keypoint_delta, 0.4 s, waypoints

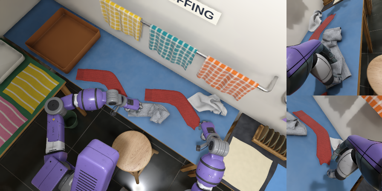R 323 1209 249, 0 100 0, -1 0 100, 30, tips 15 24 124, 21 69 125, 4 69 126, -13 70 122. L -45 1328 406, 0 100 0, -100 0 -3, 36, tips 15 -21 124, 21 -72 126, 4 -72 125, -13 -73 122. Base. Camera 2126, 1 93 35, 100 -1 0

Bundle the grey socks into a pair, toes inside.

R500500500t500500500i500500500m500501500r500500500 L500505500504500500495500500t500498500i500502500m500501501r500502500
